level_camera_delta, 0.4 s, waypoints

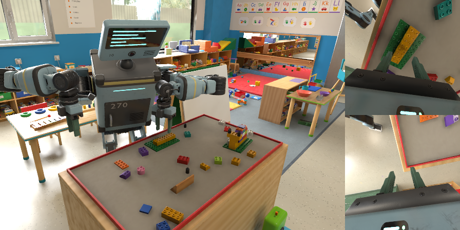R -389 430 850, 0 100 -1, 70 0 -71, 42. L -34 513 1053, 0 100 -1, 89 0 -46, 54. Base. Camera 598, 1 38 92, 100 -2 0

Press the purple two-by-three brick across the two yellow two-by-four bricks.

R500499501501500500500 L450490450500440501500 B500500500
